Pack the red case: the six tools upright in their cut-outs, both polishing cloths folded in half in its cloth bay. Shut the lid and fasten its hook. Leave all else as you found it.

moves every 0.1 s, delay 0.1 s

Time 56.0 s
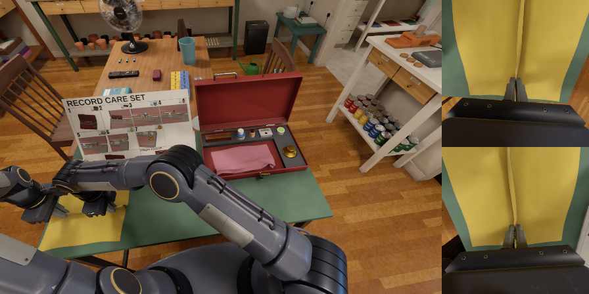C552 R404665314499600500488500599004e477581300 L364665310500600500512500401003e394547268 E491552

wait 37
R502500499 L501499499
R502497499 L501496499
R501490499 L501489499
R501481500500500500495 L501481499
R502469501 L502468501
R504459503 L504457503
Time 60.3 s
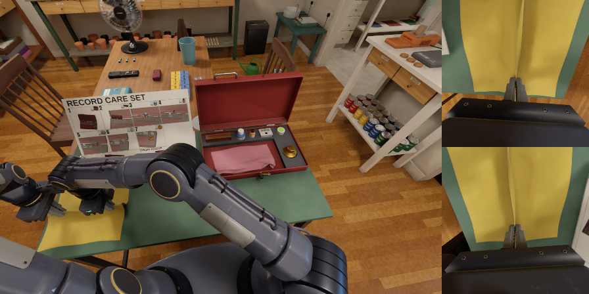C552 R404658314500600500488500599003e478577300 L364658310500600500512500401003e397544264 E491552

R505448505 L505447505
R507443506 L506443506
R512444508 L512445509
R521448511 L522449512
R537462516 L538464516
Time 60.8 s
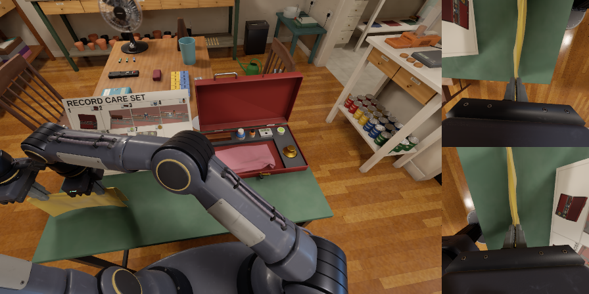C552 R409631319500600500488500599002e485566299 L370630314500600500512500401003e407536255 E491552

R551479519 L551480519500499500500
R560490521 L560491521
R561496521 L562497520
R560499520500499499500 L561500519
R562500520e550481510 L561500520
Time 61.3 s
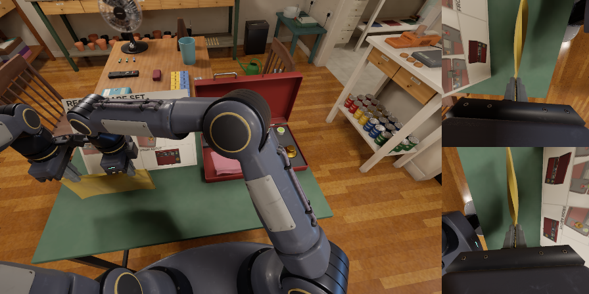C552 R438625329500600500487500599002e511548306 L399625324500600500513500401003e411534254 E491552

R561500520 L561500520
R561499520 L561499520
R560499520 L560499519500499500500
R561499520 L561499519
R562499521 L561500520
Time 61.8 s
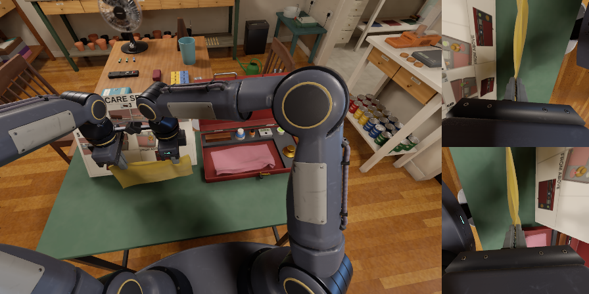C552 R469625340500600500487500599002e536541306 L430625335500600500514500401003e413535265 E491552

R561499521 L561500520
R560500520 L560499519
R561500520500499500500 L561499520
R560499521 L560500521
R559499524 L559500523
